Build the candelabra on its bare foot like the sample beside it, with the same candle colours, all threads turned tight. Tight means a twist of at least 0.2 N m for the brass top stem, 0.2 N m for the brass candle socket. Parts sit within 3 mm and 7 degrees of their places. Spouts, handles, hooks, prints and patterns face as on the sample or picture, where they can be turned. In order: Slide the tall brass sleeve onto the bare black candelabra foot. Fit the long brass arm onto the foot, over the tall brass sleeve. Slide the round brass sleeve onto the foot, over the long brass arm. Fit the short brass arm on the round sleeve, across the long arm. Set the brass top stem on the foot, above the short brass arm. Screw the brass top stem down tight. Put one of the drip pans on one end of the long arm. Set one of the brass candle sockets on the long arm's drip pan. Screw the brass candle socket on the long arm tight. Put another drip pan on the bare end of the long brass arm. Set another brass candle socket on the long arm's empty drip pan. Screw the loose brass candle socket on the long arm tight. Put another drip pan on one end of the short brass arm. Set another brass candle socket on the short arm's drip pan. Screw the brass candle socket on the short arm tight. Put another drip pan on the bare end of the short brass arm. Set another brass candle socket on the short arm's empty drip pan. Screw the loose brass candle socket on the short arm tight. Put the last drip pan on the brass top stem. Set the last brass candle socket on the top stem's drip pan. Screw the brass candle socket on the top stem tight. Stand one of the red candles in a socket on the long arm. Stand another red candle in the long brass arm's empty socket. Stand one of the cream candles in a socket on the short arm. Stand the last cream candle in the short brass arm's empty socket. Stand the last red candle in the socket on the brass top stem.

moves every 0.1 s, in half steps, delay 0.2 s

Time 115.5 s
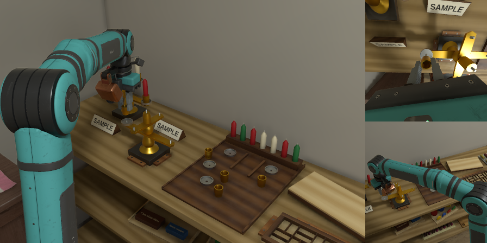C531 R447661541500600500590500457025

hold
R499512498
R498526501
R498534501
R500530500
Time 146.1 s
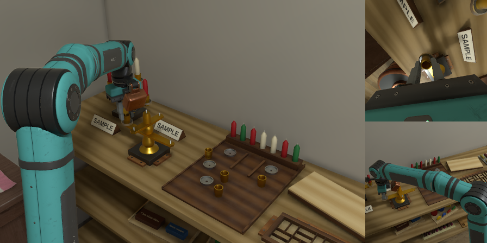C531 R447670541500600500584500554026

R499496497500502500500
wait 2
R499496497500538500500
R499496497500568500500
R499496497500566500500
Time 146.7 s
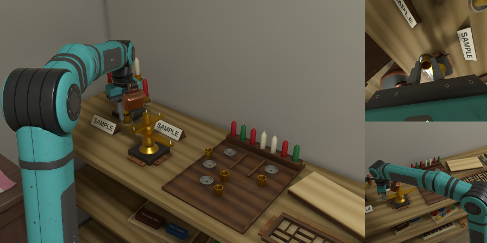C531 R447670541500600500586500551026

hold
hold
hold
hold
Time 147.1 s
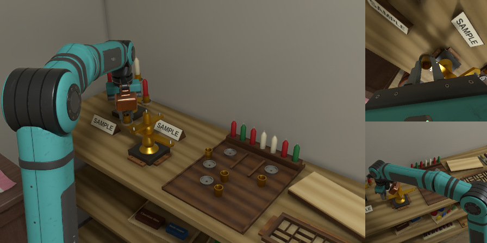C531 R447670541500600500598500522025

R501498496500502500528
hold
hold
hold
hold
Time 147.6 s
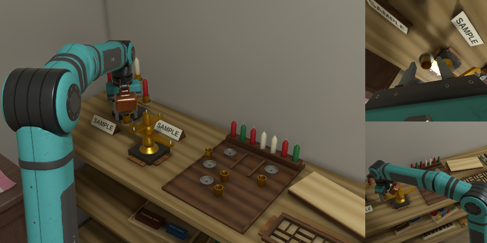C531 R447670541500600500598500521053

hold
R503484497
R508464491500496500500
R523438476502490500500
R544422458502482500500
R563418441500472500500
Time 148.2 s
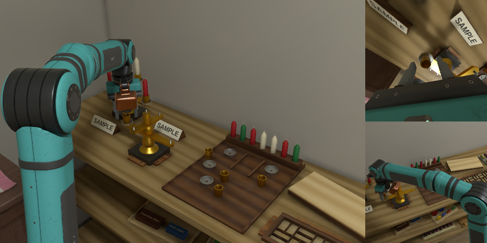C531 R447668541500600499598500522053

R579426430500466500500
R587452423500462500500
R594482416500460500500
R595514416500460500500
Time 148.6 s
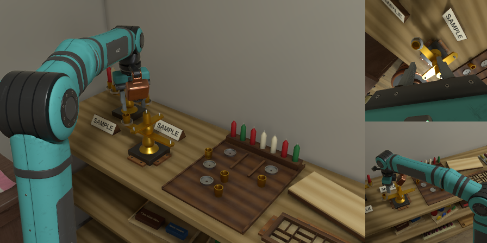C531 R457655532500600500593500536053

R591540417499462497500
R590554419499462497500
R588560420500462497500
R587562421500462500500
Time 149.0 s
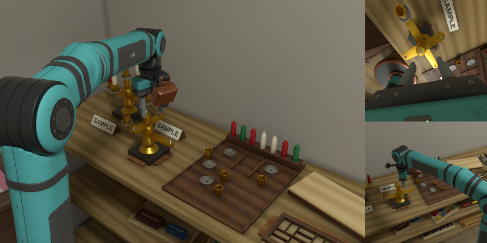C531 R474655518499600500582501557053

R588560423500464500500
R589562422500464500500
R588562421500462497500
R589562422500462497500
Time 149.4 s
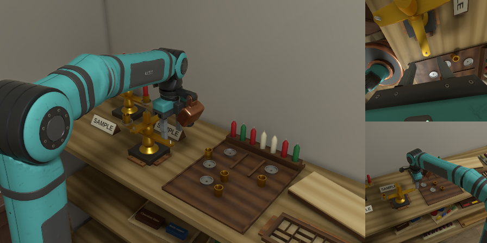C531 R489666504499600500567500575053

R585560423500464497500
R577554431499468498500
R561542444499474498500
R540528463499482498500
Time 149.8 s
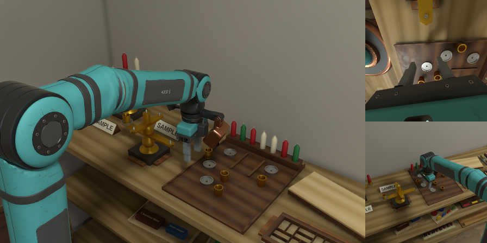C531 R505677491499600500548500588053

R520512481
hold
hold
hold
